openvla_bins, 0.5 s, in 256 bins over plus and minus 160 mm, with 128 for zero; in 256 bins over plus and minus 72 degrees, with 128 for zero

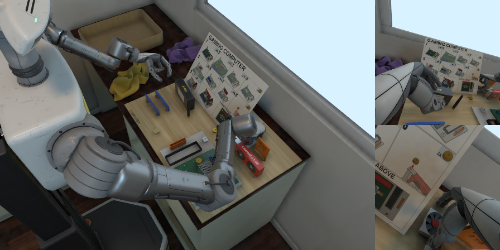R 275 59 1343, -8 58 81, 80 -44 40, 89, tips 10 -2 134, 25 103 135, 7 103 135, -11 43 71. L -106 -221 1362, 52 84 16, -74 53 -41, 32, tips 15 -26 134, 26 -75 135, 7 -75 136, -11 -44 71. Base. Camera 1133, 0 -61 -79

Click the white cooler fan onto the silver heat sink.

128 128 128 128 128 128 178 129 134 128 128 120 128 128 120 128 128 128 128 128 128 128 128 128 128 79 128 128 128 128 128 128 128 128 128 128 128 128 128 128 128
